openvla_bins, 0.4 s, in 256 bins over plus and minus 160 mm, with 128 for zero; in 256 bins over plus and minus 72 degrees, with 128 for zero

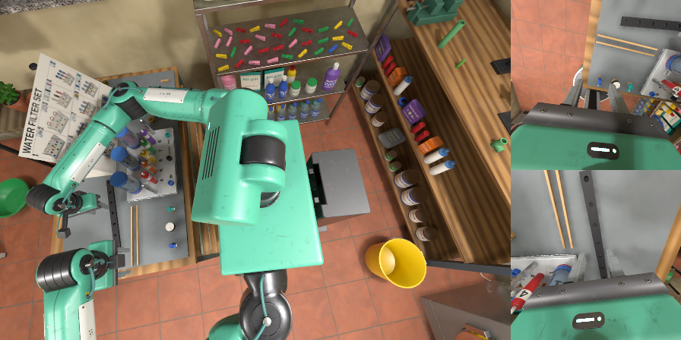R -571 146 829, 2 31 95, -95 30 -8, 40. L -380 268 661, 2 31 95, -21 -93 31, 50. Base. Camera 1836, -1 -31 -95

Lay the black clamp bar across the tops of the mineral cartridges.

128 144 167 128 128 127 92 128 128 128 128 128 128 115 128 128 128
